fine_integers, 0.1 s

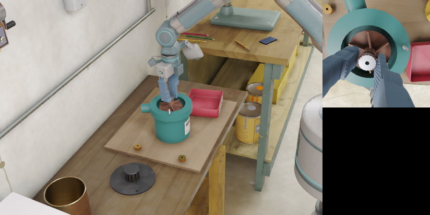R 622 136 182, -1 0 -100, -10 -99 0, 30. Base. Camera -57 1294 1017, 45 -70 -55, -86 -50 -6
62195,13601,18167,31334,-1640,-100,3032,0,0,0

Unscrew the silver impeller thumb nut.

61508,13820,18265,30172,-8466,-155,3032,7,-5,-3
